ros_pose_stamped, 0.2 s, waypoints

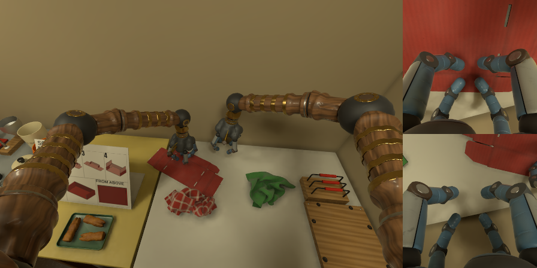R 768 -67 110, 2 8 -100, 85 52 6, 62, tips 0 -41 179, 41 0 179, 0 40 179, -40 0 179. L 744 156 16, -4 4 -100, -37 93 5, 40, tips 0 32 175, 27 0 174, -1 -27 173, -27 0 173. Base. Camera 116 6 864, 69 5 -72, 8 -100 0
right_pose: {position: {x: 0.7676, y: -0.0668, z: 0.1096}, orientation: {x: -0.491, y: -0.870, z: -0.040, w: 0.011}}
right_gripper: {position: 0.0620}
right_thumb: {thumb_x: 0.0000, thumb_y: -0.0412, thumb_z: 0.1792}
right_index: {index_x: 0.0407, index_y: 0.0001, index_z: 0.1790}
right_middle: {middle_x: 0.0000, middle_y: 0.0404, middle_z: 0.1790}
right_ring: {ring_x: -0.0402, ring_y: -0.0001, ring_z: 0.1790}
left_pose: {position: {x: 0.7439, y: 0.1555, z: 0.0156}, orientation: {x: 0.187, y: -0.982, z: -0.023, w: 0.016}}
left_gripper: {position: 0.0396}
left_thumb: {thumb_x: 0.0000, thumb_y: 0.0320, thumb_z: 0.1750}
left_index: {index_x: 0.0271, index_y: 0.0004, index_z: 0.1740}
left_middle: {middle_x: -0.0005, middle_y: -0.0272, middle_z: 0.1728}
left_ring: {ring_x: -0.0270, ring_y: -0.0002, ring_z: 0.1732}
base: {forward: 0.0000, left: 0.0000, turn_left: 0.000}

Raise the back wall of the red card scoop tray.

right_pose: {position: {x: 0.7686, y: -0.0664, z: 0.1089}, orientation: {x: -0.491, y: -0.870, z: -0.043, w: 0.015}}
right_gripper: {position: 0.0623}
right_thumb: {thumb_x: 0.0000, thumb_y: -0.0411, thumb_z: 0.1792}
right_index: {index_x: 0.0402, index_y: 0.0009, index_z: 0.1782}
right_middle: {middle_x: 0.0000, middle_y: 0.0402, middle_z: 0.1792}
right_ring: {ring_x: -0.0401, ring_y: -0.0005, ring_z: 0.1787}
left_pose: {position: {x: 0.7378, y: 0.1527, z: 0.0006}, orientation: {x: 0.187, y: -0.982, z: -0.010, w: 0.016}}
left_gripper: {position: 0.0000}
left_thumb: {thumb_x: 0.0000, thumb_y: 0.0061, thumb_z: 0.1644}
left_index: {index_x: -0.0046, index_y: -0.0004, index_z: 0.1575}
left_middle: {middle_x: -0.0005, middle_y: 0.0024, middle_z: 0.1578}
left_ring: {ring_x: 0.0030, ring_y: -0.0005, ring_z: 0.1581}
base: {forward: 0.0000, left: -0.0001, turn_left: 0.000}
